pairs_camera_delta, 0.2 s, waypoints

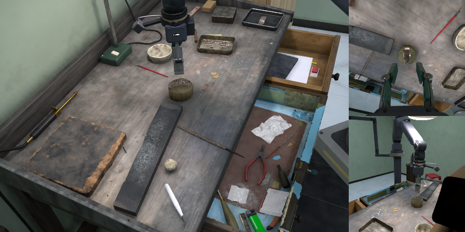R 10 -144 923, 7 71 70, -6 -69 72, 46. Camera 1373, -8 -72 -69

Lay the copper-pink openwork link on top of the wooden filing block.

position x=+0 y=-3 z=-3 rotation rx=-0.1 ry=+0.1 rz=+0.0
